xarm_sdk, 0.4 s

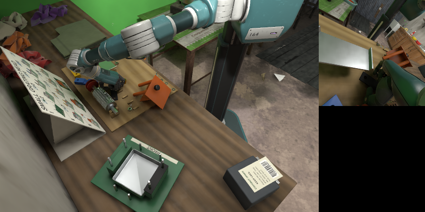R 98 -609 813, 0 -1 -100, -16 99 -1, 24, tips 17 20 106, 16 74 107, 6 44 74, -10 40 66, -21 39 60. Base. Camera 838 -437 1556, -64 4 -77, 8 100 -2
arm.set_servo_cartesian([97.6, -609.2, 813.4, -179.6, 0.0, -170.8])
arm.set_gripper_position(212)
arm.move_thumb(16.9, 20.0, 105.9)
arm.move_index(16.4, 74.2, 107.4)
arm.move_middle(6.3, 43.7, 74.2)
arm.move_ring(-9.8, 40.4, 65.8)
arm.move_little(-21.5, 39.1, 59.8)
base.move(0.0, 0.0, 0.0)

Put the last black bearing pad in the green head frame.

arm.set_servo_cartesian([97.5, -608.8, 806.1, -179.7, -0.2, -170.6])
arm.set_gripper_position(211)
arm.move_thumb(16.8, 19.8, 106.0)
arm.move_index(15.8, 73.7, 107.4)
arm.move_middle(6.3, 43.8, 74.3)
arm.move_ring(-9.8, 40.4, 65.5)
arm.move_little(-21.0, 39.0, 59.8)
